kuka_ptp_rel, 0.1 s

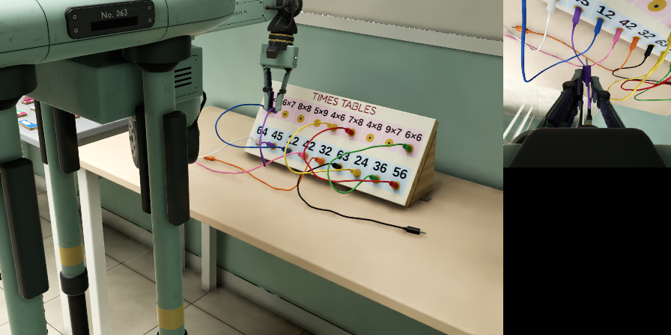R joints -59 106 83 86 -118 -107 -53, 701 112 201, -23 -9 -97, 36 -93 0, 13. Torso joints 614. Base. Camera -420 -721 636, 71 57 -40, 64 -77 3

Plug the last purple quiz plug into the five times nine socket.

PTP_REL {A1 5.14, A2 0.31, A3 2.43, A4 -4.96, A5 0.00, A6 -1.32, A7 5.43}
GRIP(0.0)
